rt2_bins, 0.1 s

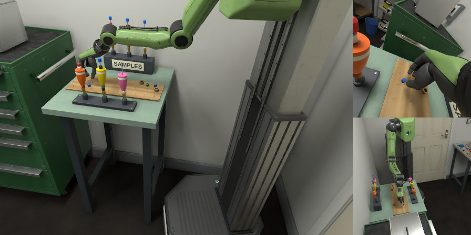R 593 -324 57, 6 3 -100, 88 -47 4, 17, tips 15 31 124, 24 63 125, 6 63 125, -10 40 66. Base. Camera 360 676 548, -14 -80 -59, -99 13 7

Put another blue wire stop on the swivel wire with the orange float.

0 128 128 128 128 128 128 211 128 128 128 128 128 128 128 128 128 128 128 128 128 128 128
